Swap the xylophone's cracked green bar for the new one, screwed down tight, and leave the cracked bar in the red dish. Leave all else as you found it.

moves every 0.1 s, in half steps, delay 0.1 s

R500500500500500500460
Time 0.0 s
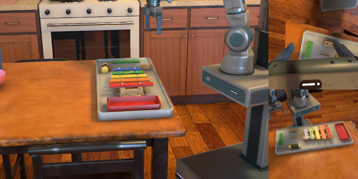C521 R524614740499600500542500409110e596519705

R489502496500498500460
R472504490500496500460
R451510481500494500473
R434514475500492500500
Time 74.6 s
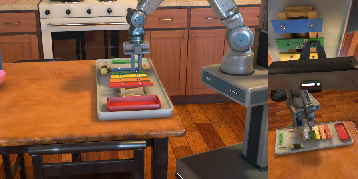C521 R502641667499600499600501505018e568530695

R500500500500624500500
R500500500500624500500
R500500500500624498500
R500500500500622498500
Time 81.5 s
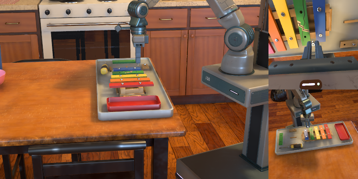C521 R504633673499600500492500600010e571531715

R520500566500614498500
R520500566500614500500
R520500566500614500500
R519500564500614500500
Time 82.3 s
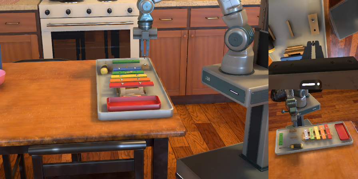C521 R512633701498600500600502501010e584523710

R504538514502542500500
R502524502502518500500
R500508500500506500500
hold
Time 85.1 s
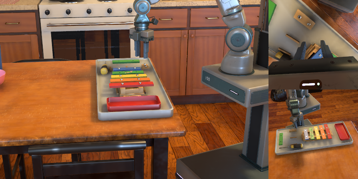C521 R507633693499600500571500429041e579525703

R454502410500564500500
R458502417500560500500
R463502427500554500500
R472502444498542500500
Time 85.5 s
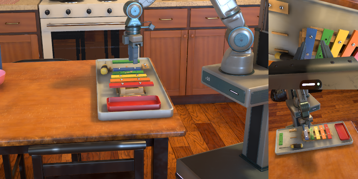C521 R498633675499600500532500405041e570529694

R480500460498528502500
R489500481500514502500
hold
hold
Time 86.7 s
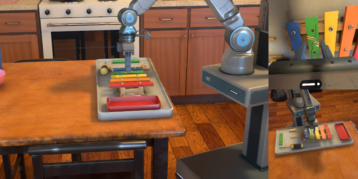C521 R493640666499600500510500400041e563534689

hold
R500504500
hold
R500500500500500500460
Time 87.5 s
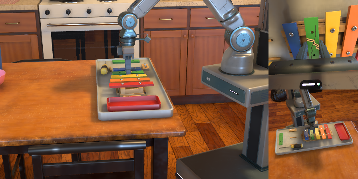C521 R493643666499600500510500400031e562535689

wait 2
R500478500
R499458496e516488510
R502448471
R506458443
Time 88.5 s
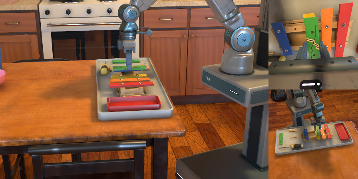C521 R494633652499600500510500400031e565533683

R513500383
R511500385
R511500385
R509500385
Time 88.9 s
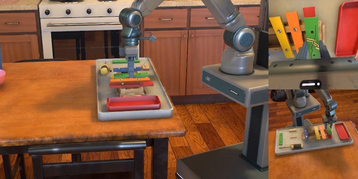C521 R497633625499600500510500400031e562538671

R510500389
R510500400
R507500424
R504500447
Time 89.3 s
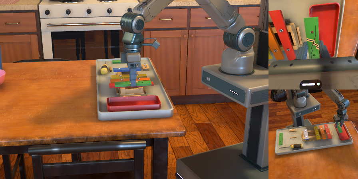C521 R499633602499600500510500400031e560545659

R502500473
hold
hold
hold
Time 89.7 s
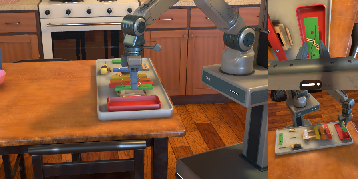C521 R500633594499600500510500400031e559548654

R500518502
R500538502
R498554500
R500558500
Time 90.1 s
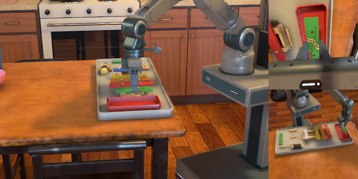C521 R500637595499600499510500400031e559549654

R500552500
R500544500
R500530500
R502522500
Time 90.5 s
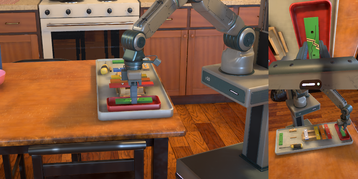C521 R500646595499600500510500400031e556553652

R500510500
hold
hold
R500500500
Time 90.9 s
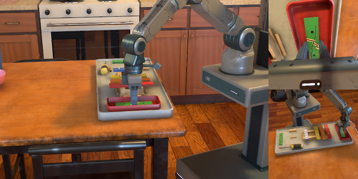C521 R500650595499600500510500400031e556554652

R500500500500500500511
hold
hold
hold
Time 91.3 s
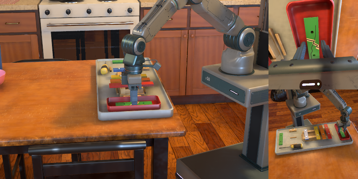C521 R500650595499600500510500400042e556554651

R500496500e495500509
R500478500e500492512
R500454502e508482511
R500428502
R499416510500500500504
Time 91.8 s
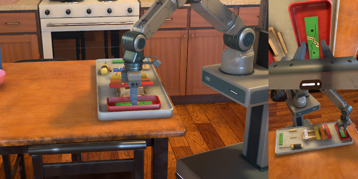C521 R500646595499600500510500400042e556553653

R496430543
R495456579
R493480604
R492494610
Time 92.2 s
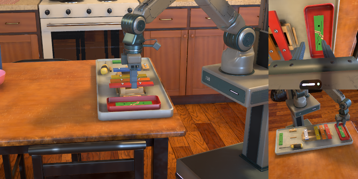C521 R499632603499600499510500400046e560544660

R490500613
R490500613
R492498610
R492500610
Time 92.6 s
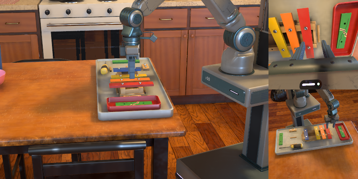C521 R497631626499600499510499400046e563537673

R492500612
R492500612
R492500612
R490500613
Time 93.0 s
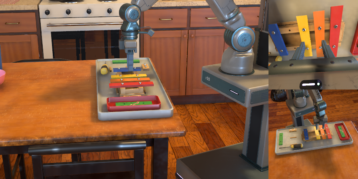C521 R496631647499600499510500400046e566532683

R490500613
R492500610
R492500610
R492500612e503500548
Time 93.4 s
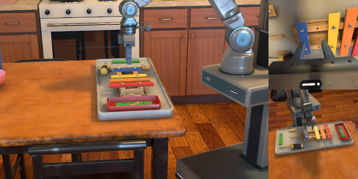C521 R494631673499600500510500400046e568530692

R492500612
R492502612
R490504611
R490506611
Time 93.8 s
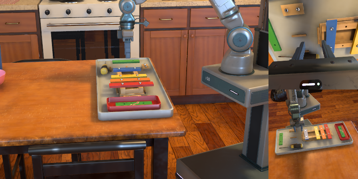C521 R492632697499600500510500400046e569530702

R492508612
R492510610500502500500
R491510604
R492510594
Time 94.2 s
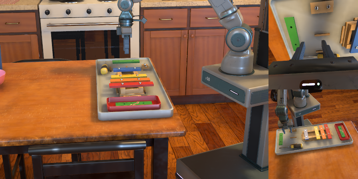C521 R490633720499600500509500400046e567533711

R494506572
R497504549
R500502524
R499502508500502500500
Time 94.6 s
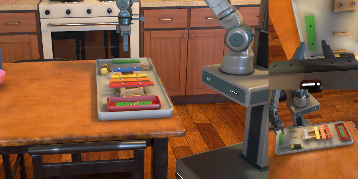C521 R489635736499600500509500400046e565536717

hold
hold
R502516498
R503534495
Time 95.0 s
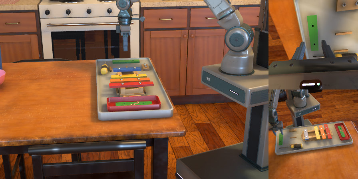C521 R489635737499600500508500400046e565536718

R503550495
R502552498
R502550500
R500540500
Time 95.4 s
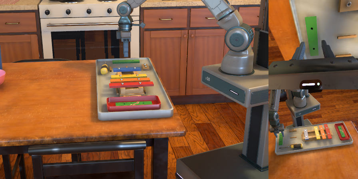C521 R489644736499600500508500400046e562539719

R500530500
R500522500
R500512500
hold
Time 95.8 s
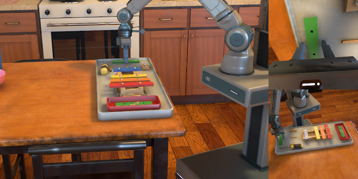C521 R489651736499600500508500400046e559542720

hold
R500500500500500500460
R500500500500500500460
R500500500500500500462
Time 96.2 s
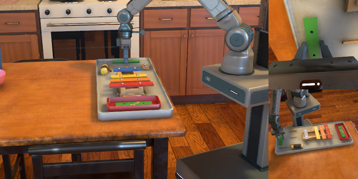C521 R489651736499600500508500400031e559542720

hold
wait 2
R500480500
R500458500
R500432500
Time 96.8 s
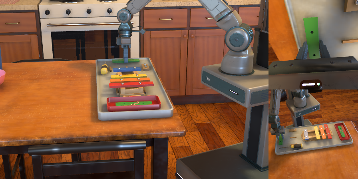C521 R489650736499600500508500400031e559541720

R501422494
R501430464e530470482
R504452429500498500500
R504476404
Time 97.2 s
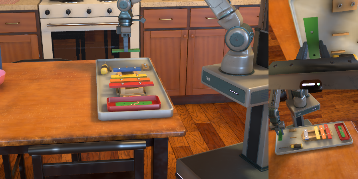C521 R489635732499600500508500400031e565536717

R505492396
R506500392
R506502392
R506502390500498500500
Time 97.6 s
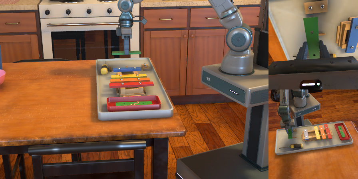C521 R491633710499600500509500400031e567532708

R506502390
R506500390
R506502392
R505502394
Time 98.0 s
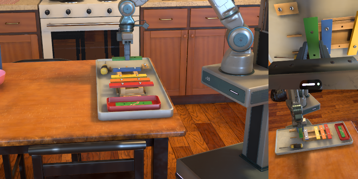C521 R492633687499600500510500400031e567531699

R504504402498498500500
R505512422
R502524447
R500532472
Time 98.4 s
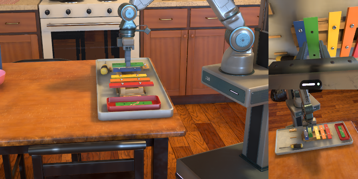C521 R493635668499600499511499401031e566532691

R501534490
R500522500
hold
hold
